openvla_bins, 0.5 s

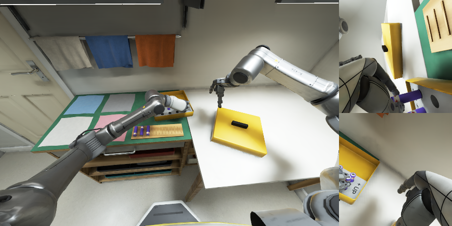R 247 -81 620, 0 70 71, -6 -71 70, 74, tips 9 -10 133, 17 112 134, 7 47 80, -11 44 71. L 98 -47 710, 44 -15 89, -86 -37 36, 5, tips 16 -36 134, 17 -66 136, 7 -48 70, -11 -45 62. Base. Head -4 45. Camera 563, 0 -70 -71

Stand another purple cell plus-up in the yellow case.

128 128 128 128 128 128 181 128 128 128 128 128 128 128 128 128 128 128 128 128 134 134 128 128 128 0 128 128 128 128 128 128 128 128 128 128 128 128 128 128 128 128 128
